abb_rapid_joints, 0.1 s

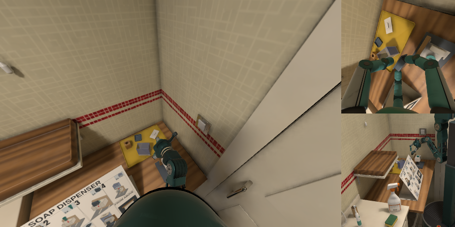R joints 8 -11 142 36 -67 155, 432 58 207, 47 26 -84, -76 -35 -54, 32, tips 0 -20 150, 23 13 152, -22 13 152. Torso joints 741. Base. Camera 111 -1 818, 70 -1 -71, -2 -100 0
MoveAbsJ [8.4,-10.5,142.5,36.3,-67.3,154.7], vmax, fine, tool0;
g_MoveTo 31.7;
Set_thumb [0.0,-20.2,150.5];
Set_index [23.1,13.4,152.0];
Set_middle [-22.1,12.8,151.8];
Set_torso [741.2];
Set_base [0.0,0.0,0.0];

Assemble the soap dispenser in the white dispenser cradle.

MoveAbsJ [24.6,-13.5,144.8,52.4,-77.2,143.4], vmax, fine, tool0;
g_MoveTo 17.0;
Set_index [16.2,9.4,149.8];
Set_middle [-14.9,9.2,149.3];
